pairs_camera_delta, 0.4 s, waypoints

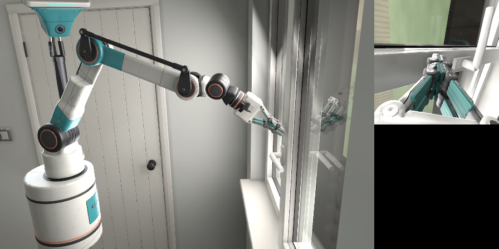R 311 14 1039, 82 57 4, -54 75 38, 0. Camera 1849, -5 -96 -29

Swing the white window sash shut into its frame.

position x=+17 y=-1 z=+0 rotation rx=+0.0 ry=+0.1 rz=-0.2
